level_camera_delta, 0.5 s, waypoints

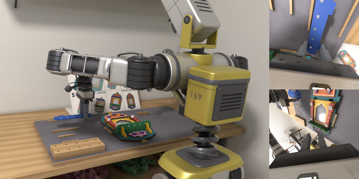R 88 296 1235, -46 71 -54, 45 71 54, 24. L -214 432 1166, 0 100 -1, -48 0 88, 43. Base. Camera 509, 2 25 97, 100 -7 0

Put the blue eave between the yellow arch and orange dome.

R500500500500500500501 L551455507509442477490 B500500500
